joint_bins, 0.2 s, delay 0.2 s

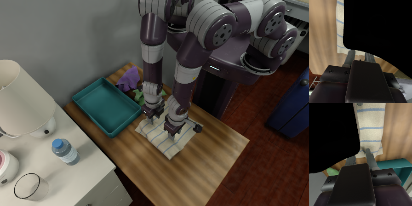R joints -24 54 14 106 0 6 -67, 383 -48 62, -1 0 -100, 100 0 -1, 34. L joints -20 49 23 103 0 5 -70, 380 73 61, 0 0 -100, -100 1 0, 32. Torso joints 808. Base. Camera 706 275 790, -43 -42 -80, -68 73 -2

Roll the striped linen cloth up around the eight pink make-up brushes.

118 130 119 156 124 105 143 101 119 85 192 107 138 127 127 97 126 128 128 128
